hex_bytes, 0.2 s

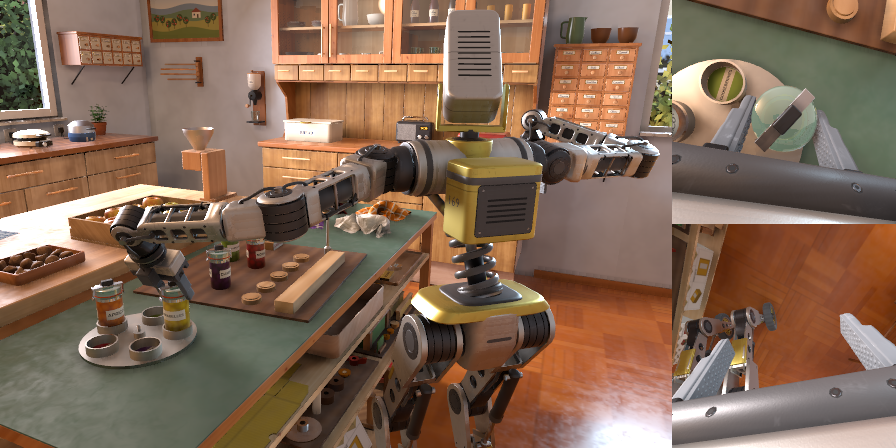R 577 327 1516, 0 100 0, 96 0 28, 110. L -343 448 1021, 17 85 50, 94 0 -33, 57. Base. Camera 555, 0 28 96, 100 -1 0

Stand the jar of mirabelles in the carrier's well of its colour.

8008008008008008000007D180084480080080094C800800800
